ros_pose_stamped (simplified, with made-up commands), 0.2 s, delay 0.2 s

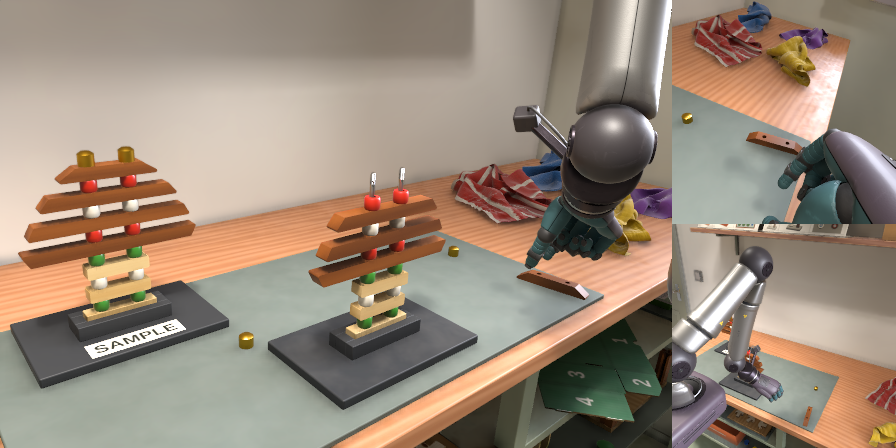R 379 -132 114, 42 2 -91, 5 -100 0, 16, tips 15 25 124, 15 69 126, 7 43 74, -10 41 66, -21 39 59. Base. Camera 29 537 394, 71 -62 -33, -64 -77 4
pose: {position: {x: 0.3787, y: -0.1317, z: 0.1138}, orientation: {x: -0.976, y: -0.024, z: -0.216, w: 0.003}}
gripper: {position: 0.0162}
thumb: {thumb_x: 0.0153, thumb_y: 0.0250, thumb_z: 0.1242}
index: {index_x: 0.0149, index_y: 0.0691, index_z: 0.1258}
middle: {middle_x: 0.0066, middle_y: 0.0431, middle_z: 0.0738}
ring: {ring_x: -0.0104, ring_y: 0.0407, ring_z: 0.0655}
little: {little_x: -0.0212, little_y: 0.0393, little_z: 0.0593}
base: {forward: 0.0000, left: 0.0000, turn_left: 0.000}

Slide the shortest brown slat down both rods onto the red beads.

pose: {position: {x: 0.3864, y: -0.2451, z: 0.0740}, orientation: {x: -0.974, y: -0.069, z: -0.216, w: 0.014}}
gripper: {position: 0.0154}
thumb: {thumb_x: 0.0154, thumb_y: 0.0244, thumb_z: 0.1242}
index: {index_x: 0.0148, index_y: 0.0688, index_z: 0.1258}
middle: {middle_x: 0.0066, middle_y: 0.0431, middle_z: 0.0735}
ring: {ring_x: -0.0105, ring_y: 0.0408, ring_z: 0.0653}
little: {little_x: -0.0212, little_y: 0.0394, little_z: 0.0587}
base: {forward: 0.0000, left: 0.0001, turn_left: 0.000}
